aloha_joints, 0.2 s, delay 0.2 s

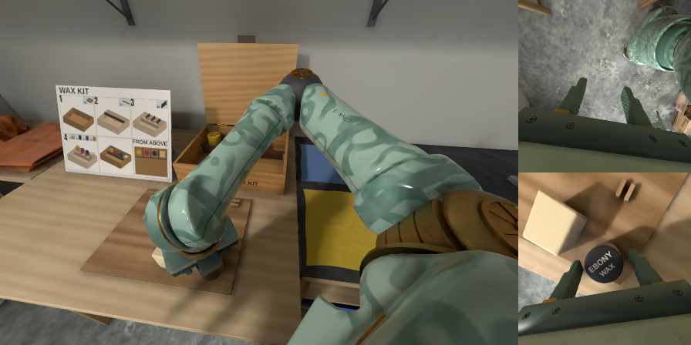R joints 116 32 -104 138 111 -102 154, 389 -114 60, 23 -6 -97, -26 -97 0, 72. L joints 156 58 -111 128 162 -114 34, 378 240 238, -1 0 -100, -94 -34 1, 54. Torso joints 199. Base. Head -46 40. Camera 190 -61 440, 53 -55 -64, -72 -70 0
[2.717, 1.010, -1.934, 2.233, 2.831, -1.994, 0.593, 0.49, 2.031, 0.551, -1.809, 2.415, 1.936, -1.785, 2.690, 0.65, 0.199, 0.000, 0.000, 0.000, -0.802, 0.699]

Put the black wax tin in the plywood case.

[2.716, 1.010, -1.934, 2.234, 2.831, -1.993, 0.593, 0.49, 2.028, 0.550, -1.812, 2.414, 1.932, -1.784, 2.690, 0.60, 0.199, 0.000, 0.000, 0.000, -0.803, 0.702]
